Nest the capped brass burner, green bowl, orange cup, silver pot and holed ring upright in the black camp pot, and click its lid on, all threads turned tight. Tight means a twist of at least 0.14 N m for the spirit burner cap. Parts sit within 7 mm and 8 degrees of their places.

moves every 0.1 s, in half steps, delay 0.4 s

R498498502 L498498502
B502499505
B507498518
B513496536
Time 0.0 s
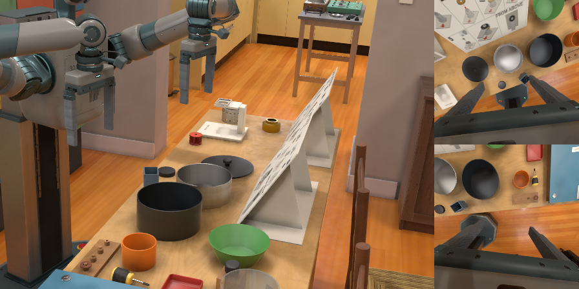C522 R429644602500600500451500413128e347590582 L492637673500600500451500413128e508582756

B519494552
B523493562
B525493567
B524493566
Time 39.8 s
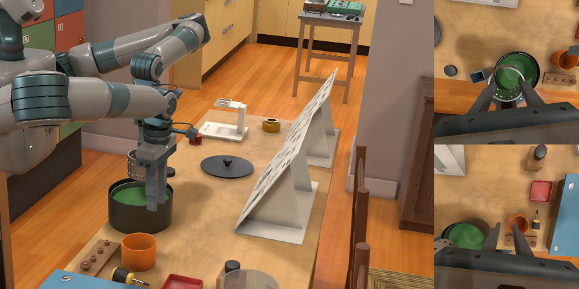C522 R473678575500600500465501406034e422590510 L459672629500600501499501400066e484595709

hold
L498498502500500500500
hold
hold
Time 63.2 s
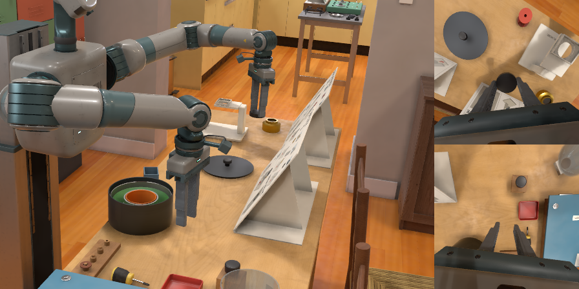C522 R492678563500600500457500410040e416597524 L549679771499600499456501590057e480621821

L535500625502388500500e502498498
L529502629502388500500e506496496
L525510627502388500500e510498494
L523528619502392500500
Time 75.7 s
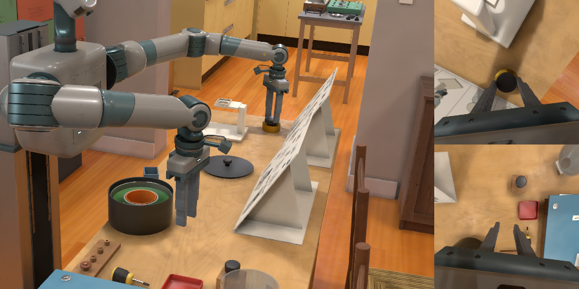C522 R492678563500600500457500410040e416598524 L567702820499600500469500595057e483628819

L496502498498642500500
L496502498498644500500
L496502498498644500500e506498496
L496502500498644500500
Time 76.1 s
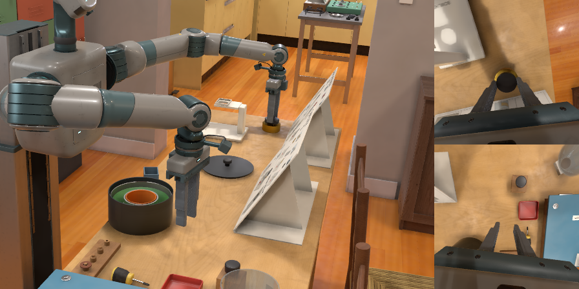C522 R492678563500600500457500410040e416597524 L567702820499600500544500590057e483628819

L496502500498640500500
L498502500500622502500
L498502498500598502500
L498502498500562502500
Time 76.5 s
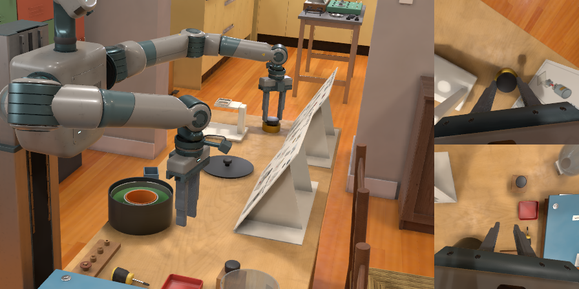C522 R492678563500600500457500410040e416597524 L567702820500600500595500533057e482628820

hold
L498502500500514500500
hold
hold
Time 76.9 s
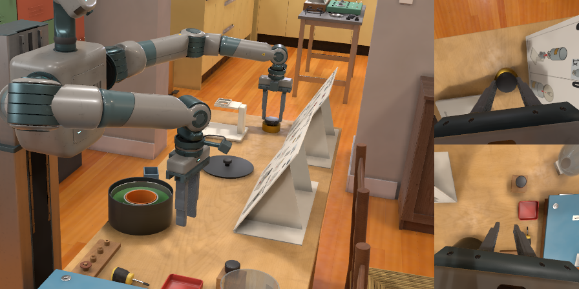C522 R492678563500600500457500410040e416597524 L567702820500600500595500469057e482628820

L496502498
hold
hold
hold
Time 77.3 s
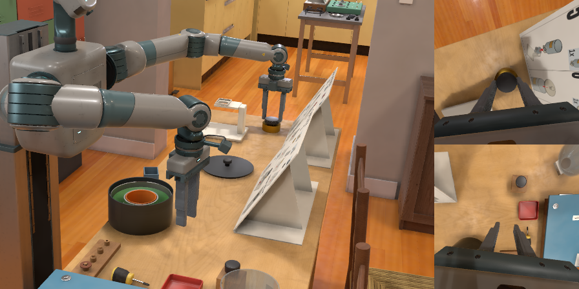C522 R492678563500600500457500410040e416597524 L567702820500600499592500461057e482628820

L496504498
L496510498
L496512498500504502500
L498514498500508502500
L498516498500518502500
L496516498500530502500
L496516498500538502500
L496518500500544502500
L496518500500546502500
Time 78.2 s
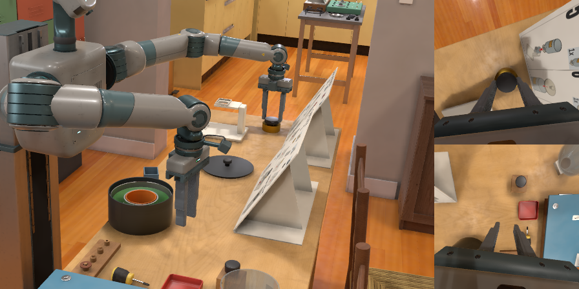C522 R492678563500600500457500410040e416597524 L567703820500600500591499459057e482629820

L496518500500546502500
L496516500500542502500
L496518500500532502500
L496518500500526502500
